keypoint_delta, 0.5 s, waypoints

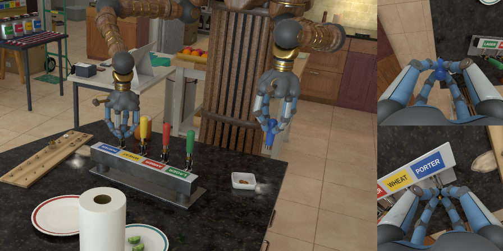R -205 710 1518, 0 100 0, 14 0 99, 14, tips 0 -16 178, 16 1 178, 0 18 178, -18 0 178. L 296 500 1196, 0 100 0, -94 0 -34, 22, tips 0 21 178, 20 0 179, 0 -21 179, -22 0 178. Base. Camera 860, 3 40 92, 100 -8 0

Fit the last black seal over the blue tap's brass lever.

R500521500503500515499500486t500509495i487501493m499486493r512499494 L500500500514500505486500495t498489495i485501492m500516492r517500491 B500500500
